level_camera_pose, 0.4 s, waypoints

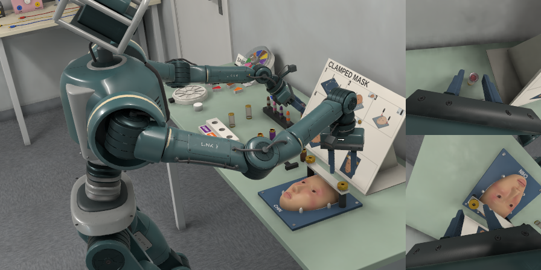R 293 888 1382, 1 100 -1, -95 2 31, 44. L 264 963 1930, 69 73 2, 1 1 -100, 41. Base. Camera 1024, -5 47 88, 99 11 0
R573722596501600499405502531044 L566741733569573502501501400041 B500500500

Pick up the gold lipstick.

R573722596501600499405502531034 L566741733569573502501501400001
